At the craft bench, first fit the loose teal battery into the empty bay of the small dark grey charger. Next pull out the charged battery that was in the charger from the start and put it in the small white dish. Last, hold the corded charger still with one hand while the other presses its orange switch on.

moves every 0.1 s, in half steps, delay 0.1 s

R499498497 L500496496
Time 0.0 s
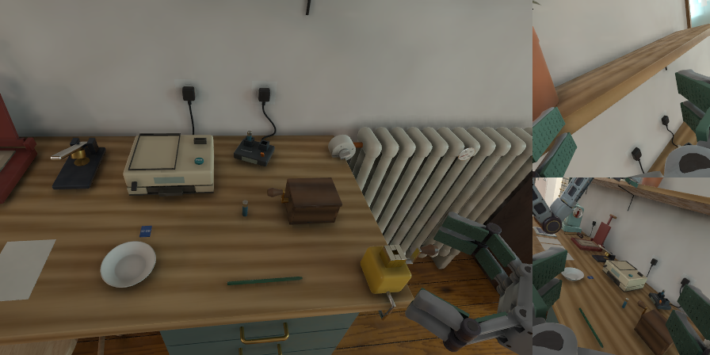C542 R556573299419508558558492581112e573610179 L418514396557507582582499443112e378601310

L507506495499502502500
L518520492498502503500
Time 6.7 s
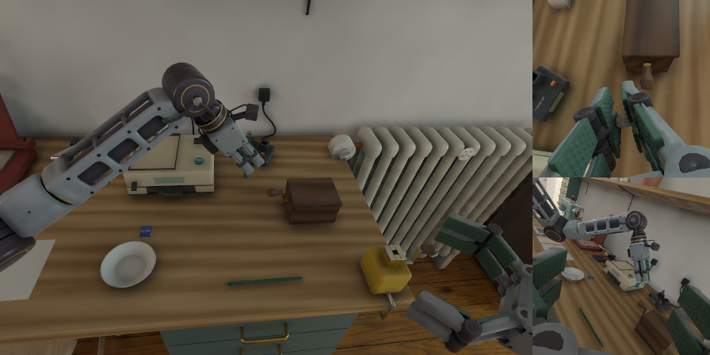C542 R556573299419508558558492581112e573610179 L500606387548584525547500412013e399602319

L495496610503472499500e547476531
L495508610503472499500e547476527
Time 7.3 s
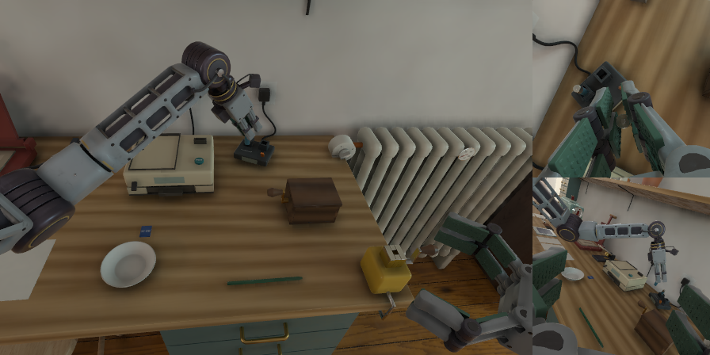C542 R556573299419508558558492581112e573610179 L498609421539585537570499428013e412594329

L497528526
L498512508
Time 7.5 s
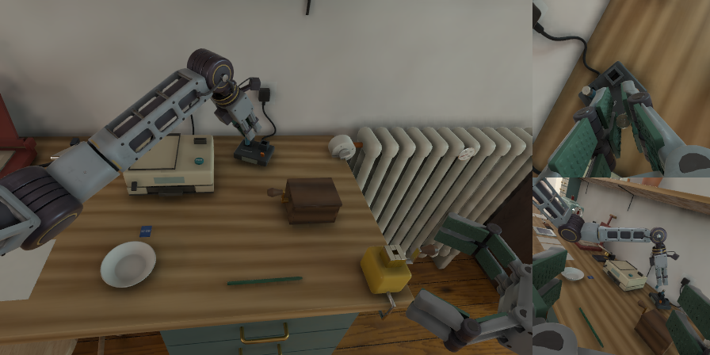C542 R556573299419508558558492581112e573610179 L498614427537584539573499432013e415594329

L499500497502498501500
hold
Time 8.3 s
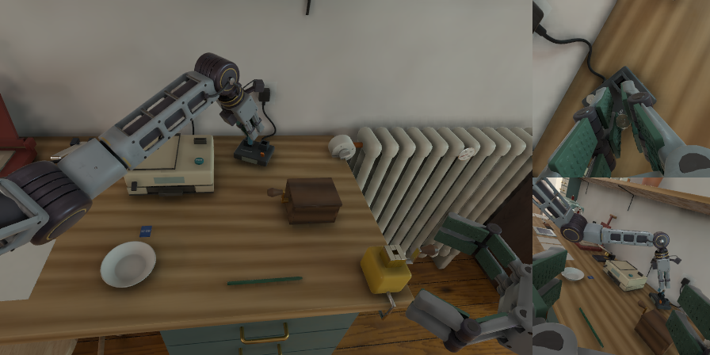C542 R556573299419508558558492581112e573610179 L501617432536584540574500433013e420591331

L541504542e556448523
L530510533
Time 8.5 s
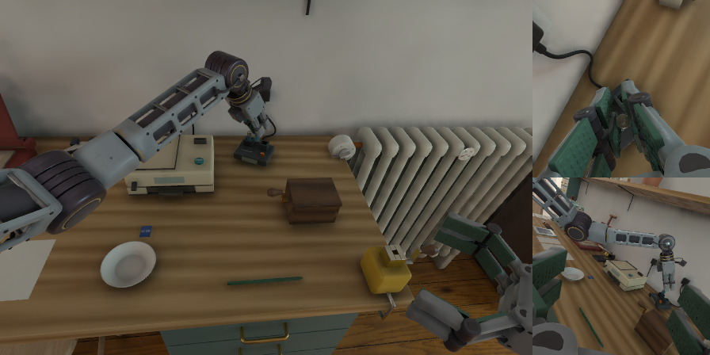C542 R556573299419508558558492581112e573610179 L506617436536585539574500433013e426586334

L518518517
L508518507
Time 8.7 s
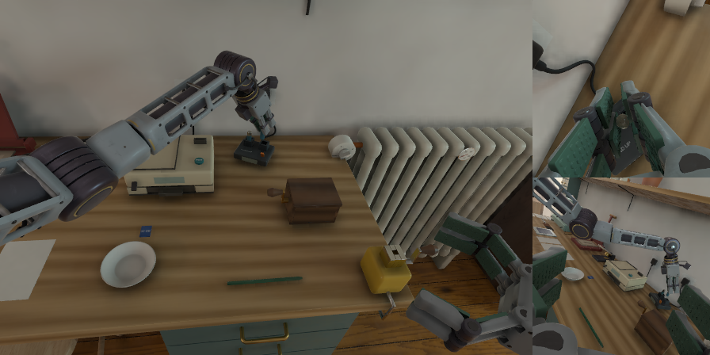C542 R556573299419508558558492581112e573610179 L510618441536585540574500433013e431582336

hold
hold
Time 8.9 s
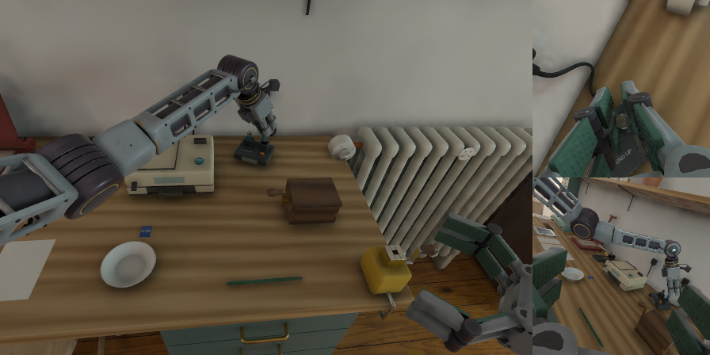C542 R556573299419508558558492581112e573610179 L511621442536584540574500433013e433581336

hold
hold
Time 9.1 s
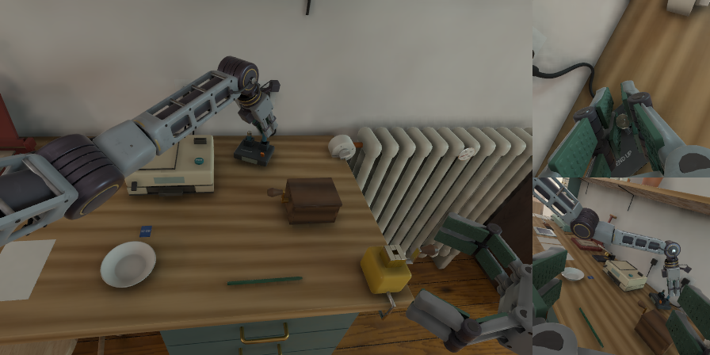C542 R556573299419508558558492581112e573610179 L511621442536584540574500433013e433581335

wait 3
L500496496
hold
hold
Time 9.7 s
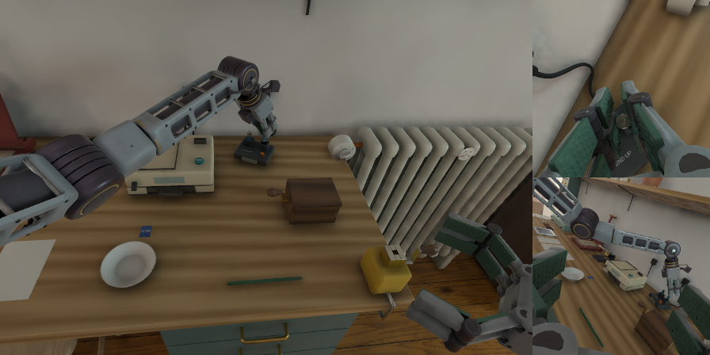C542 R556573299419508558558492581112e573610179 L511621442536584540574500433013e433581335

hold
L498496496
L498498496
L497502498
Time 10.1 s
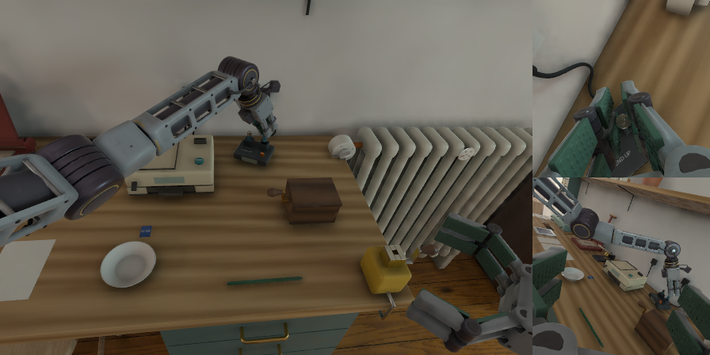C542 R556573299419508558558492581112e573610179 L511621442536584540574500433013e433581335

L497506498
L499508497
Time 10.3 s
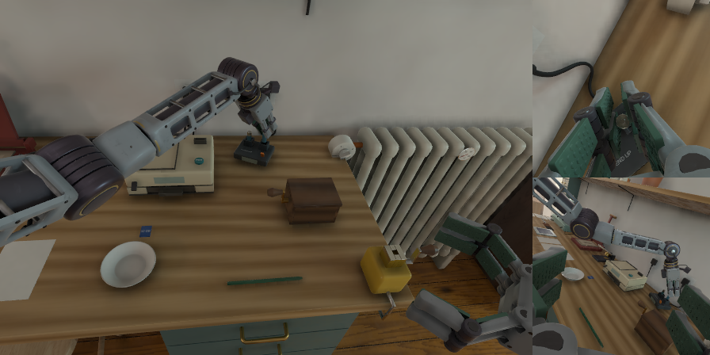C542 R556573299419508558558492581112e573610179 L511622442536584540574500433013e432582335

L499508497
L499506497
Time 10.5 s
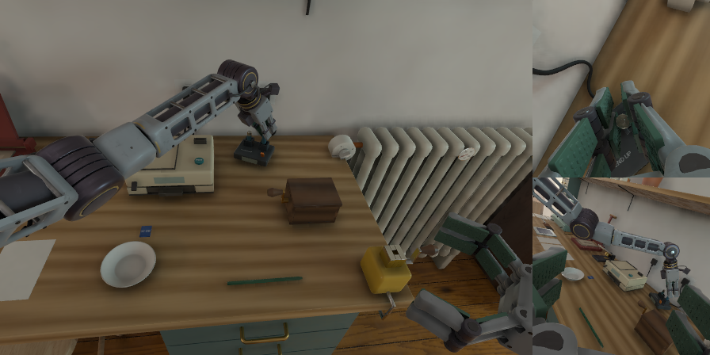C542 R556573299419508558558492581112e573610179 L511624442536584540574500433013e433582335

L498506496
L499506497
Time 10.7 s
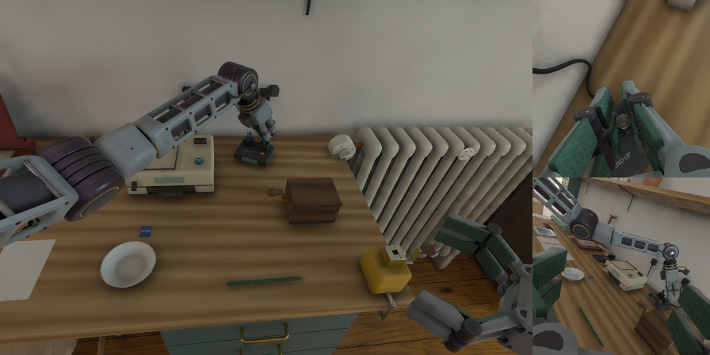C542 R556573299419508558558492581112e573610179 L511625442536584540574500433013e433582335

L499506497
L499506497
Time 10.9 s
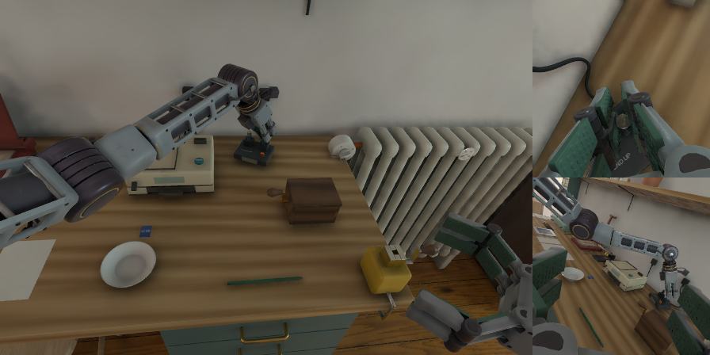C542 R556573299419508558558492581112e573610179 L511626442536584540574500433013e433582335

L498508496
L498508496
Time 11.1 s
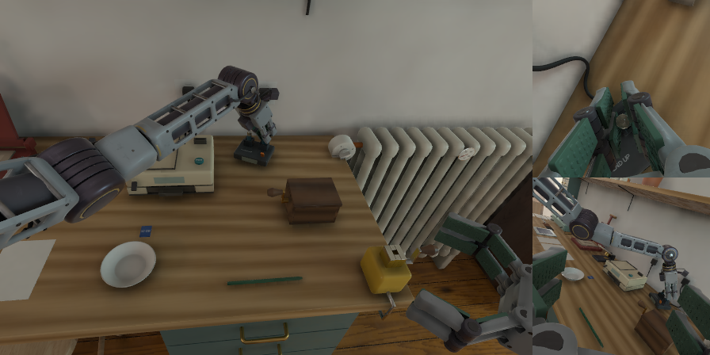C542 R556573299419508558558492581112e573610179 L511627442536584540574500433013e433582335

L499508497
L499506497
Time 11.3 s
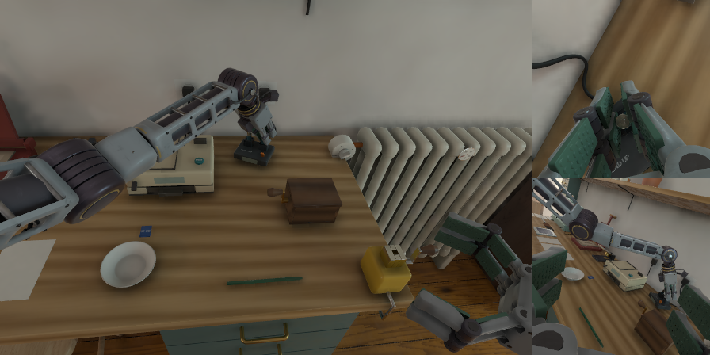C542 R556573299419508558558492581112e573610179 L511628442536584540574500433013e433583335

L499512497
L499496497
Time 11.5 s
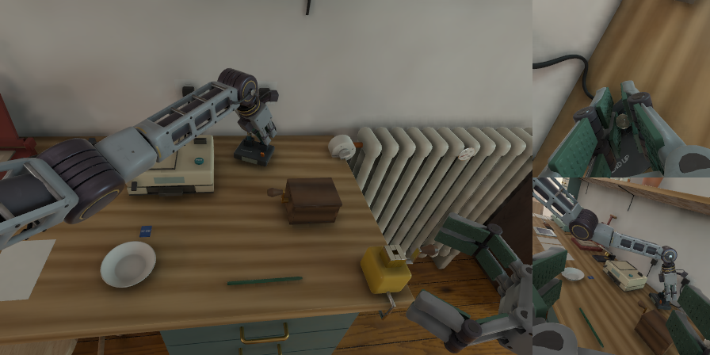C542 R556573299419508558558492581112e573610179 L511628442536584540574500433013e433583335

hold
hold
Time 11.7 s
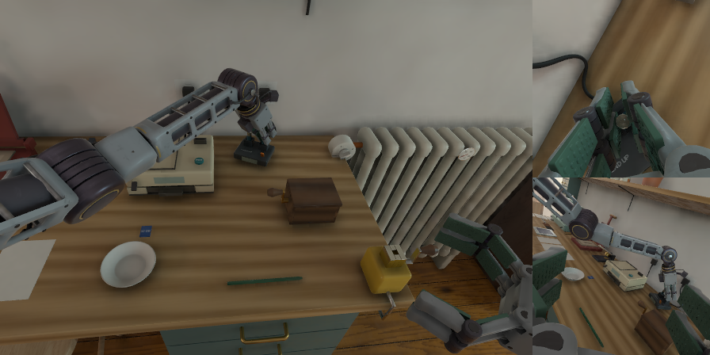C542 R556573299419508558558492581112e573610179 L511628441536584540574500433013e433583335

hold
hold
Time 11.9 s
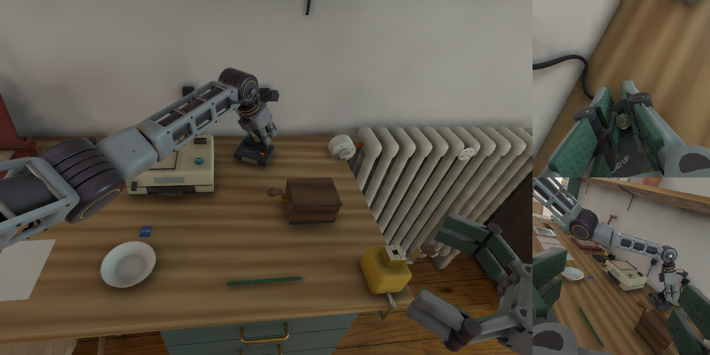C542 R556573299419508558558492581112e573610179 L511628442536584540574500433013e433583335

hold
L498496496500500500515
hold
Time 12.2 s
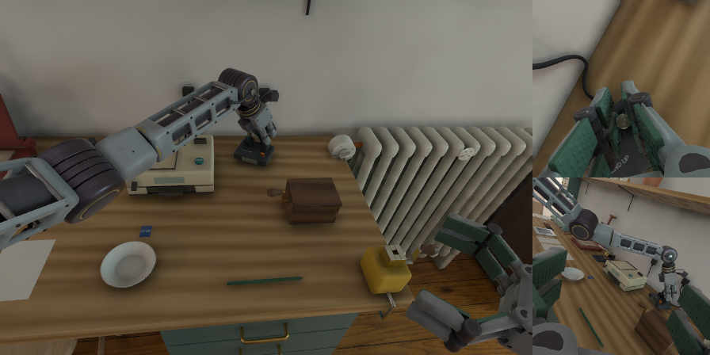C542 R556573299419508558558492581112e573610179 L511628442536584540574500433013e433583335

hold
L499498497
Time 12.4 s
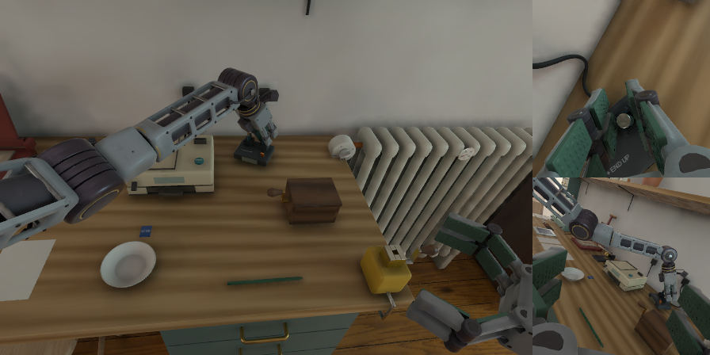C542 R556573299419508558558492581112e573610179 L511628442536584540574500433028e433583335

L499488497
L499472497
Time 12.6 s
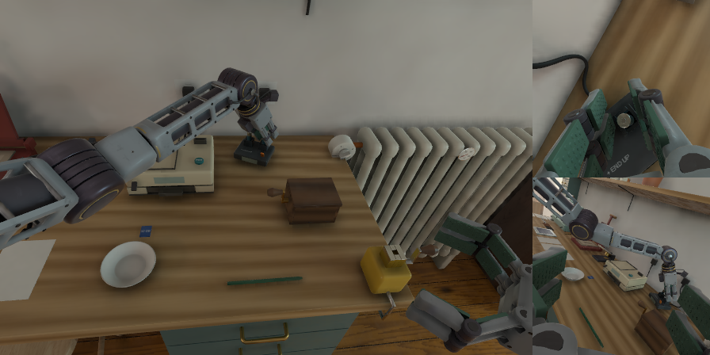C542 R556573299419508558558492581112e573610179 L511628442536584540574500433028e433583335

L494452499501500498504
L487438499
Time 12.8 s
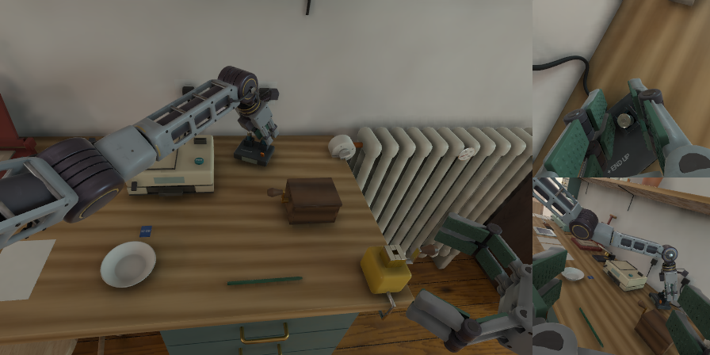C542 R556573299419508558558492581112e573610179 L511626442536584540574500433028e432582335

L470444504
L449468508
